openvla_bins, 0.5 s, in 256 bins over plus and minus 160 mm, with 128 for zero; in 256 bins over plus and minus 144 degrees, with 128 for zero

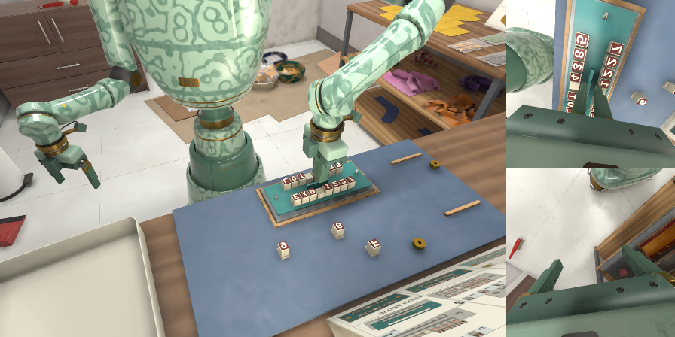R -504 36 851, 5 73 69, 97 11 -19, 110. L 161 14 713, 5 73 69, 34 63 -69, 13. Base. Camera 585, -5 -73 -69

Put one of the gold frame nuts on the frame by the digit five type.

128 128 128 128 128 128 255 184 156 86 128 127 127 82 128 128 128
